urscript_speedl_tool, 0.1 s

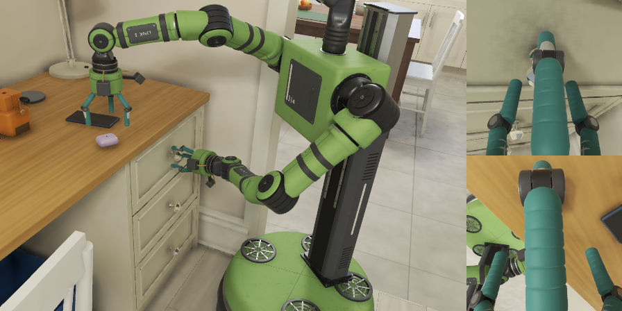R -303 517 1066, 0 100 0, -92 0 38, 102. L -131 728 1259, -78 21 59, 31 -69 65, 57. Camera 1347, 4 49 87, 100 -8 0

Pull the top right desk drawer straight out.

speedl(in_tool([0.000, 0.000, 0.000, 0.00, 0.00, 0.00]), a=5) # right
rq_move(0) # right
speedl(in_tool([0.000, 0.000, 0.000, 0.00, 0.00, 0.00]), a=5) # left
rq_move(113) # left
